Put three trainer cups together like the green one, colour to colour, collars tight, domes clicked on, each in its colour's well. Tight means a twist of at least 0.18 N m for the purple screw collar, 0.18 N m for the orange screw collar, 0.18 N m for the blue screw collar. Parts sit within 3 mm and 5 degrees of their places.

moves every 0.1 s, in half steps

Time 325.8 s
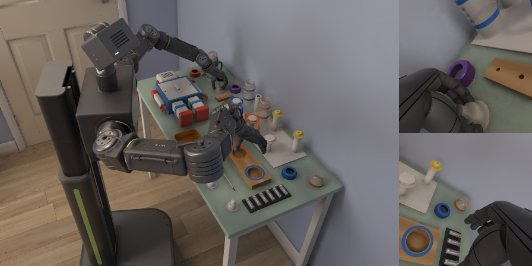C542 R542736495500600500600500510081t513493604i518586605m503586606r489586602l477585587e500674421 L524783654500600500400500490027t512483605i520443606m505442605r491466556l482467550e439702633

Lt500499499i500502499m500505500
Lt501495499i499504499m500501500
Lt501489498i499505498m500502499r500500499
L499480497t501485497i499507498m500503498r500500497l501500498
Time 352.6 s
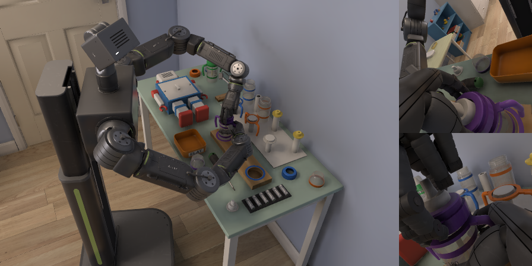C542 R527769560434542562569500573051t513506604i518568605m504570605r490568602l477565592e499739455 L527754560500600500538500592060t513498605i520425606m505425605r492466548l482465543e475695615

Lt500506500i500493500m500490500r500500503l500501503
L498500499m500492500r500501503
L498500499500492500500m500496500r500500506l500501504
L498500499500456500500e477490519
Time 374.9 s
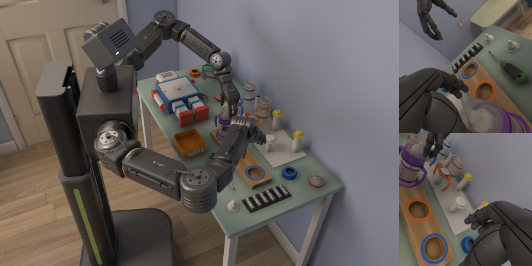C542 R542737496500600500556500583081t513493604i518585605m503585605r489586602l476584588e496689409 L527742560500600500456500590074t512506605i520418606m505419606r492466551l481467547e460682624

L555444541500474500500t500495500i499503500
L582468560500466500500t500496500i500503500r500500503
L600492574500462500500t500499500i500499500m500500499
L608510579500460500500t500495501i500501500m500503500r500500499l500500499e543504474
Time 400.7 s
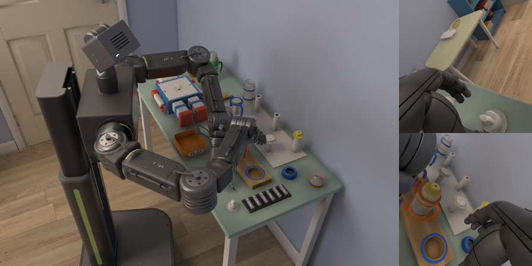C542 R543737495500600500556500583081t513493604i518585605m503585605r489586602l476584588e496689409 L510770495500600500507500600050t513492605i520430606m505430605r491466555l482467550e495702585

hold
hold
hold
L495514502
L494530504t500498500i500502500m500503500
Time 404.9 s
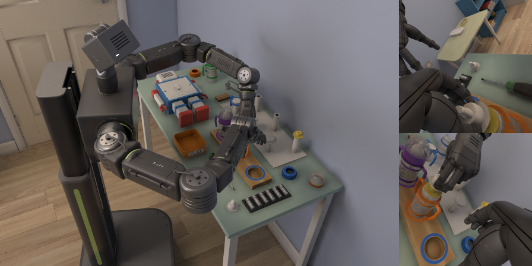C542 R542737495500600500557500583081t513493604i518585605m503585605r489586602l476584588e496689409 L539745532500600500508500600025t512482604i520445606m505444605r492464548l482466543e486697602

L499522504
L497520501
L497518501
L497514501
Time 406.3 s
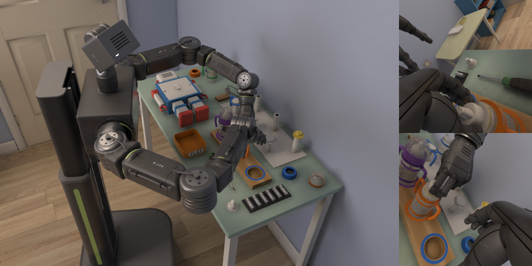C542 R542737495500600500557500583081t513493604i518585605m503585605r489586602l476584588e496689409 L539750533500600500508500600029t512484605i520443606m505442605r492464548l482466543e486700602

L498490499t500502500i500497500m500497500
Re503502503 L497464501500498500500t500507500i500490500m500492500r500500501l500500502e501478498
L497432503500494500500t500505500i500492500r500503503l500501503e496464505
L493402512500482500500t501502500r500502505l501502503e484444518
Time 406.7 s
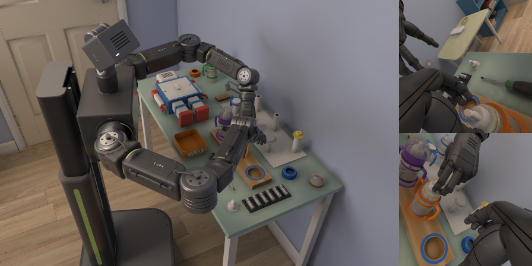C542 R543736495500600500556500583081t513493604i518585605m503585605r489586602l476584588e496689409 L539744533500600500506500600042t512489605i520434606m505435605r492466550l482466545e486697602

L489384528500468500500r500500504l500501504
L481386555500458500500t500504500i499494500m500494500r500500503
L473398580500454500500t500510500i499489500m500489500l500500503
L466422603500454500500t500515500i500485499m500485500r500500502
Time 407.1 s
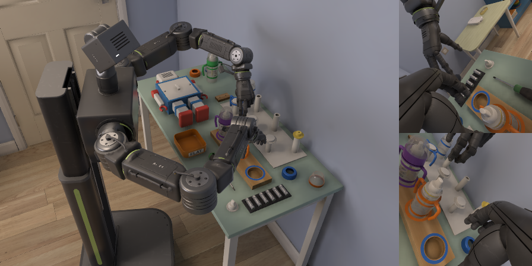C542 R542737495500600500556500583081t513493604i518585605m503585605r489586602l476584588e496690409 L537726542501600500483500599056t512495605i520425606m506426605r492467553l482467549e479687610

L461444620499454502500r500500502
L459468630499452502500e399494576
L457484636499452502500e392500571
L456496638500452500500
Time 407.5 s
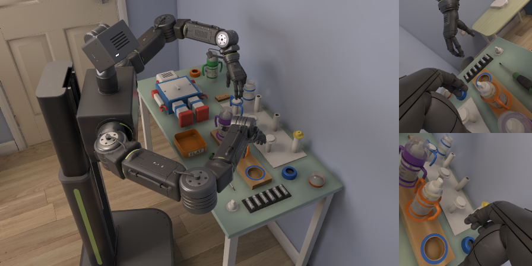C542 R542736496500600500556500583081t513493604i518585605m503585605r489586602l476584588e496690409 L530721563500600499457501590074t513504605i520417605m506418605r492466555l482467550e462686623

L456502638502452501500
L457506636502452501500
L457508636502452501500
L457510636502452501500
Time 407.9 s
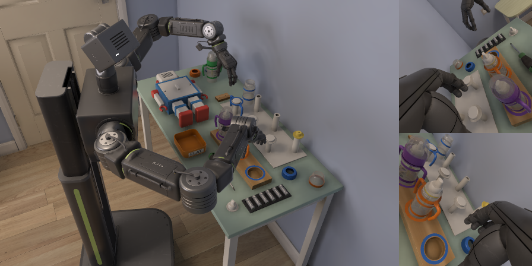C542 R542737496500600500556500583081t513493604i518585605m503585605r489586602l476584588e496690409 L523722586500600500434501575074t513504605i520417605m506418605r492466555l482467550e444690631

L456510638502454501500
L456510638500452500500
L456510638500452500500
L457508636502452501500
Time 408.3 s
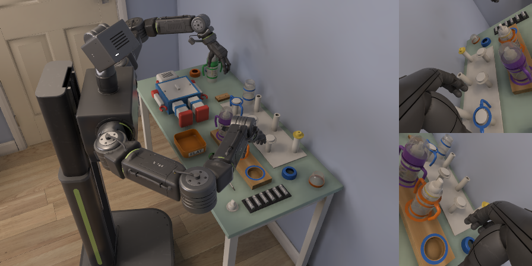C542 R542736496500600500556500583081t513493604i518585605m503585605r489586602l476584588e496690409 L517724608501600499416501555074t513504605i520417605m506418605r492466555l482467550e428695635

L457508636502452501500
L457508636502452501500
L457508636502452501500
L457508636502452501500e457516496
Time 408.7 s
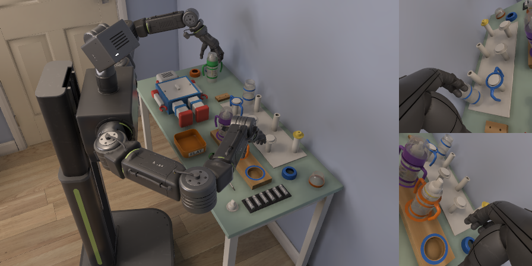C542 R542737496500600500556500583081t513493604i518585605m503585605r489586602l476584588e496690409 L510725631500600500405501530074t513504605i520417605m506418605r492466555l482467550e417698635

L457508636502452501500e465516495
L456508638502452501500e476514495
L457508636502452501500e480508496
L457512636502452501500e490506498
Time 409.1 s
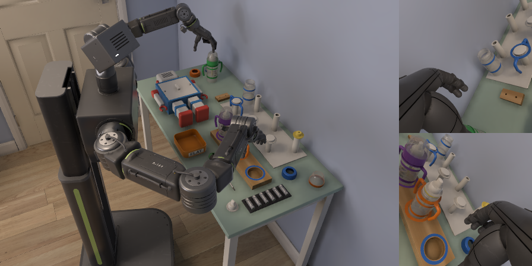C542 R542736496500600500557500583081t513493604i518585605m503585605r489586602l476584588e496690409 L503727654500600499400500504074t513504605i520417605m506418605r492466555l482467550e412700634

L458518634502452501500
L461530631502452501500
L463546627502452501500
L464566617502452501500
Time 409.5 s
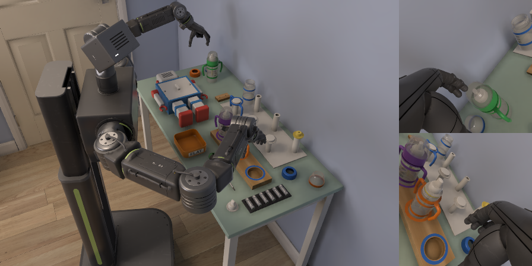C542 R542737496500600500557500583081t513493604i518585605m503585605r489586602l476584588e496690409 L496733675500600499403499476074t513504605i520417605m506418605r492466555l482467550e411701634

L467584605502452501500
L473602586503452499500
L479616569503452499500
L485628548504452500500
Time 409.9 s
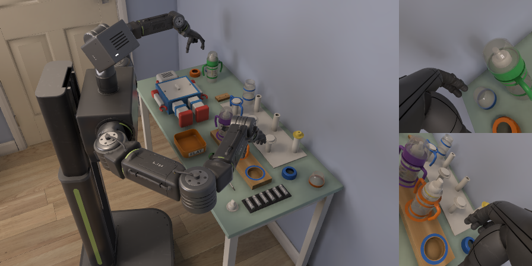C542 R542736496500600500557500583081t513493604i518585605m503585605r489586602l476584588e496690409 L492750689500600499413499451074t513504605i520417605m506418605r492466555l482467550e412701634

L490632530504452500500
L494626515503456499500
L498612506503462499500
L500576500500474500500
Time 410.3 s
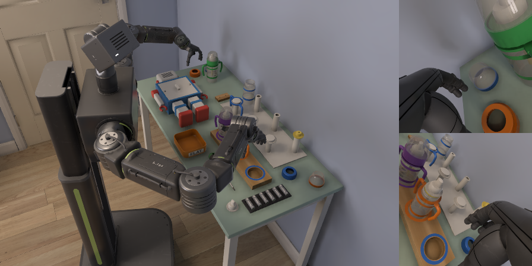C542 R542737496500600500557500582081t513493604i518585605m503585605r489586602l476584588e496690409 L491770693500600500427500431074t513504605i520417605m506418605r492466555l482467550e417701634

L499540497
hold
hold
hold
hold
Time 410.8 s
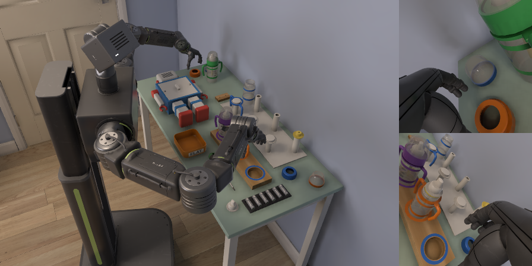C542 R542736496500600500557500583081t513493604i518585605m503585605r489586602l476584588e496690409 L491773693500600499430499429074t513504605i520417605m506418605r492466555l482467550e419701635

hold
hold
L500496496
hold
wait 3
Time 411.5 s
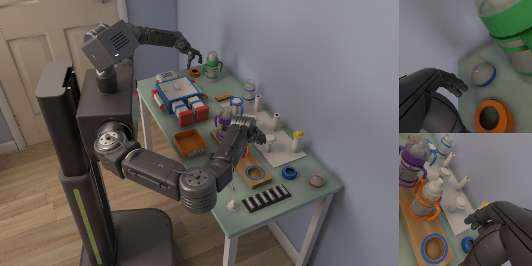C542 R542737496500600500557500583081t513493604i518585605m503585605r489586602l476584588e496690409 L491773692500600499430499429074t513504605i520417605m506418605r492466555l482467550e419701635

L502506494
L504512489
L506518485
L506520485
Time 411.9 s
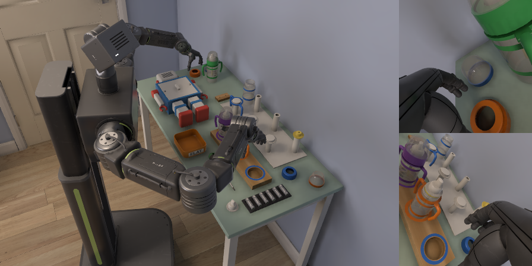C542 R542737496500600500557500583081t513493604i518585605m503585605r489586602l476584588e496690409 L492775691500600499430499429074t513504605i520417605m506418605r492466555l482467550e419702635

L504528489
L501534492t500498500i500505500m500503500
L500534496t500495500i500507500m500505500
L499530497i500507500m500505500
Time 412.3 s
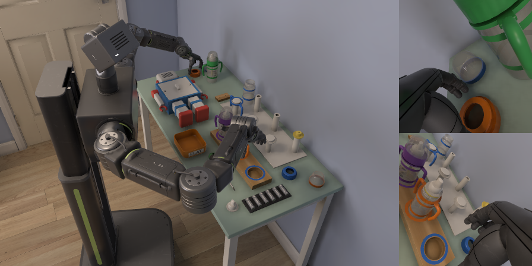C542 R542737496500600500557500583081t513493604i518585605m503585605r489586602l476584588e496690409 L493780690500600499430499429068t513502605i520422605m505420605r492466555l482467550e422702635

L499522497t500496500i500507500m500505500
L498514499503500499500t500496500i500507500m500505500
Lt500496500i500506500m500505500
Lt500496500i500506500m500505500
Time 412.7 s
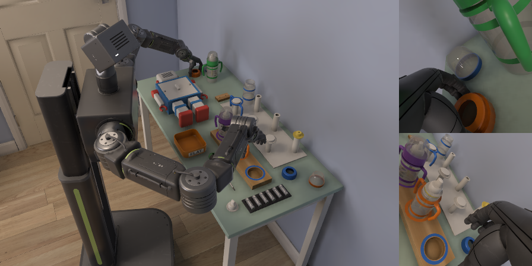C542 R542736496500600500556500583081t513493604i518585605m503585605r489586602l476584588e496690409 L493783690500600500430500429057t513498605i520429605m505427605r492466555l482467550e424703635

L499500497500500500500t500501500i500501500m500505500
Lm500505500
Lt500498500i499501500m500501500
Lt500491500i499504500
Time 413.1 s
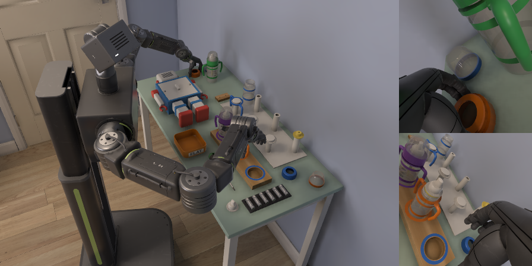C542 R542737496500600500557500583081t513493604i518585605m503585605r489586602l476584588e496690409 L493784690500600500430500429057t513500604i520430605m505430605r492466555l482467550e424703635

R501504503504502506500 L499476497500504500500t500486500i499506500m500503499r500500498l501500498
R505510510509506514500 L499440497500508500500t501486500i500507500m500505499
R507520520516508524500 L499402497500514500500m500506499r500500497
R511526526524512531500 L497374497500520500500t501487500i499508500m500507499l500500498
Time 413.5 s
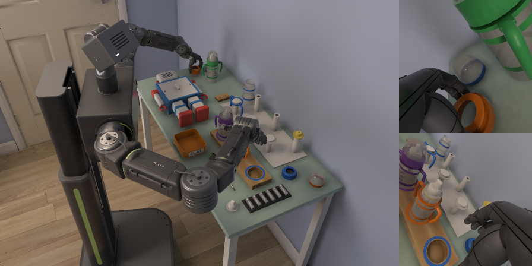C542 R543738498494600504558501581081t513493604i518585605m503585605r489586602l476584588e497691410 L493776690500600500427500431054t513497604i520430605m505430605r492466553l483467548e420702635

R512530530527514534500 L499360491500524500500r500500498
R514532531529514535500 L501356481500526500500t501486500r500500498l500500498e459498495
R513532533532514534500e515544523 L506358468500526500500e468502494
R513534533532514534500e513546522 L511362451500526500500m500506499r500500498l500499498e475502497
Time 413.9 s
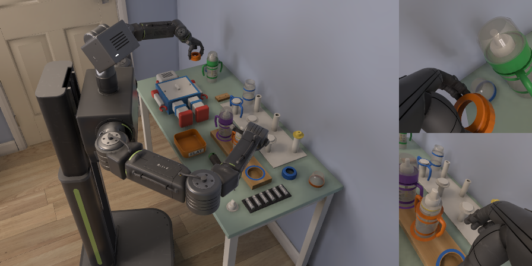C542 R545743504475595521564501577081t513493604i518585605m503585605r489586602l476584588e500698414 L494754688500600500419500442054t513497604i520431606m505430605r492467551l482467546e412701634

R513534533534514535500 L516374431500528500500e482500497
R511536532534514535500 L523390410500528500500r500499498l500499498e488500497
R512536530534516533500 L529408393500528500500e492500499
R511538532534516533500 L533426380498526499500e498500499
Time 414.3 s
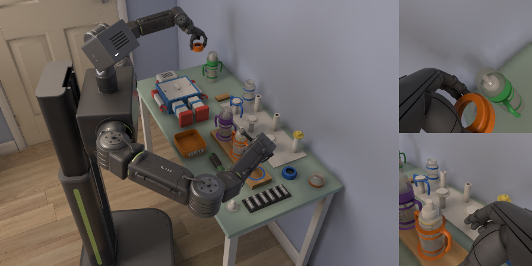C542 R546749510459582540570500571081t513493604i518585605m503585605r489586602l476584588e501707417 L497735675500600501411500455054t513497604i520431606m505430605r492466549l482466544e409701633

R512538530535514531500 L536446370498526499500
R510540530535514531500 L539464363498526499500t500486500r499499499l500499499
R510542530536514529500 L541478359500526500500
R508544529538516530500 L540486356499526502500
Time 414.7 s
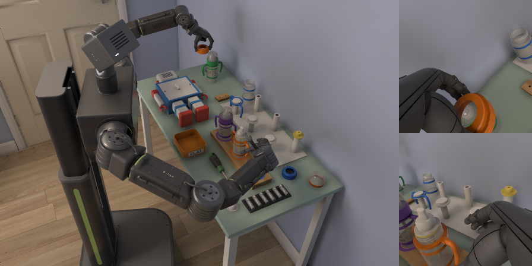C542 R548755516449564558575500566081t513493604i518585605m503585605r489586602l476584588e501718422 L504728654500600501405501468054t512497604i520431606m505430605r492465548l482465543e409700633

R506542524535514527500 L540488356497526501500
R504538517532512523500 L540490356497526501500
R503530510523510518500 L540490355498528499500
L540492355498528499500
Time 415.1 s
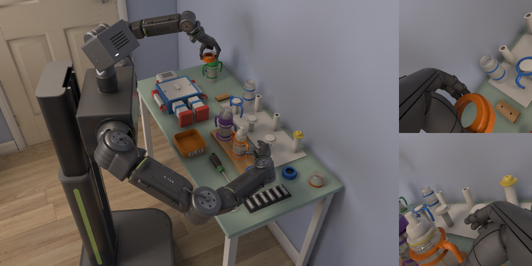C542 R549760520446545571580500560081t513493604i518585605m503585605r489586602l476584588e499730426 L510726632500600501402500482054t512497604i520431606m505430605r491465547l482465543e414699634

L540490355498528499500
L538490354498526499500
L538490356498526499500
L540490356498526499500e587474493
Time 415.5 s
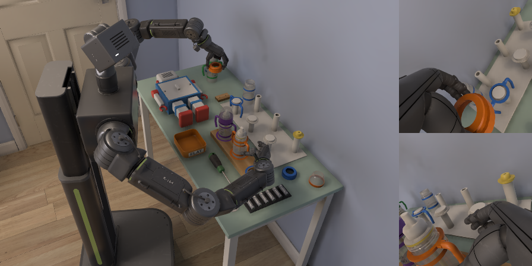C542 R549761520446542573581500559081t513493604i518585605m503585605r489586602l476584588e498731427 L517725609500600501400500498054t512497604i520431606m505430605r491465547l482465543e425696635

L539490358498526499500e593470487
L539490358498526499500
L537490358500526500500
L537488358500526500500
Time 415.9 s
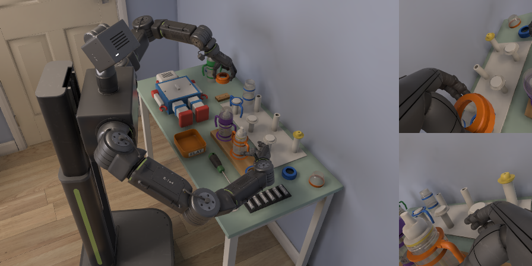C542 R549761520446543573581500559081t513493604i518585605m503585605r489586602l476584588e498731427 L524723586500600500401500512054t512497604i520431606m505430605r491465547l482465543e440691632

L539490358500526500500
L539492358498526499500e610472451
L539498358498526499500e606472445
L538504360498526499500
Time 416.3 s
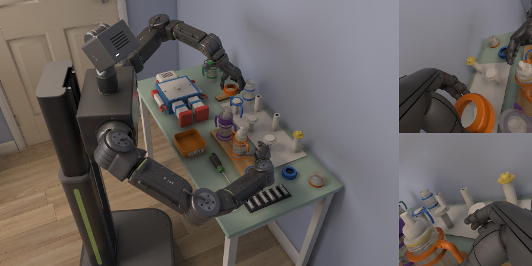C542 R549761520446543573581500559081t513493604i518585605m503585605r489586602l476584588e498731427 L531722563500600501404500527054t512497604i520431606m505430605r491465547l482465543e459686625

L537516362498526499500
L535534368500526500500
L532556381498526499500
L525582404498526499500e568532441
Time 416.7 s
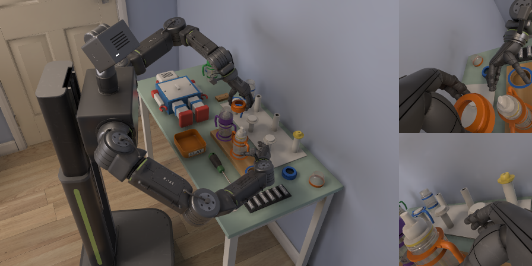C542 R549761520446543573581500559081t513493604i518585605m503585605r489586602l476584588e498731427 L537727541499600501409499541054t512497604i520431606m505430605r491465547l482465543e475686614

L516598433498522499500e545540462
L508604462499516497500
L502588484499510497500
L500554496
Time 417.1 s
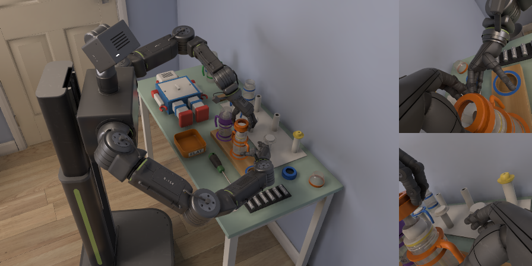C542 R549761520446543573581500559081t513493604i518585605m503585605r489586602l476584588e498731426 L540743532500600500413499550054t512497604i520431606m505430605r491465547l482465543e481692609

hold
L497508501
Lt502486500i500507499r500499499
hold
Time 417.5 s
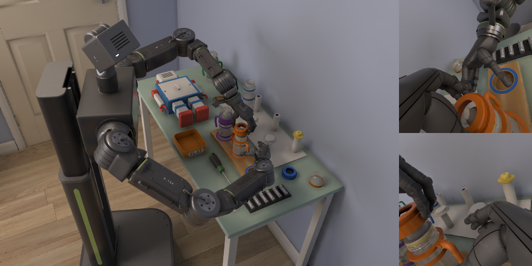C542 R549761520446543573581500559081t513493604i518585605m503585605r489586602l476584588e498731426 L540746532500600500414500551054t512497604i520431606m505430605r491465547l482465543e481694609

hold
hold
hold
L497498501
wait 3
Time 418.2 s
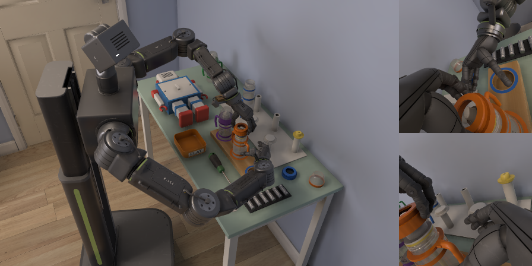C542 R549761520446543573581500559081t513493604i518585605m503585605r489586602l476584588e498731426 L540746533500600500414500551054t513497605i521431605m506430605r491464547l482465543e481694609

R486508514 L498510499t500483499i499509499m499507499
R475516531 L500520500t501474497i499513498m499511498r500500501l500500501
R465526546 L500530500t501470496i498515498m499513498
R459530555t500504500i500499500m500496500r500497500l500498501 L498532499t501470496
